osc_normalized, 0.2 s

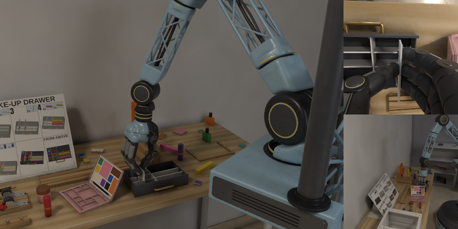R 592 39 93, 3 8 -100, 42 91 9, 0, tips 0 -13 176, 30 8 178, 0 9 178, -30 9 178. Base. Camera -289 972 782, 58 -73 -36, -78 -63 3

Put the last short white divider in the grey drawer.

[-0.006, 0.002, -0.020, -0.006, 0.009, 0.004, 1.00, 0.000, 0.000, 0.000, 0.000, 0.000, 0.000, 0.000, 0.000, 0.000, 0.000, 0.000, 0.000, 0.000, 0.000, 0.000]
